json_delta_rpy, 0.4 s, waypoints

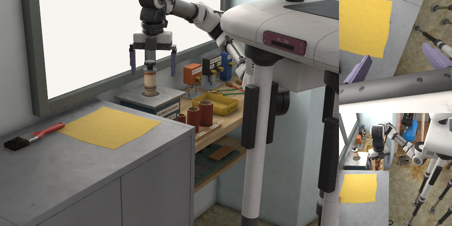R 481 255 333, 0 0 -100, -64 -77 0, 110. Base. Camera -844 1050 815, 78 -50 -37, -54 -84 0

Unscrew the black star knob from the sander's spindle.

{"arm": {"position": {"x": 112.4, "y": -63.6, "z": -2.5}, "rotation": {"roll": -0.4, "pitch": -0.3, "yaw": -26.3}}, "base": {"forward": -0.1, "left": 0.0, "turn_left": 0.0}}
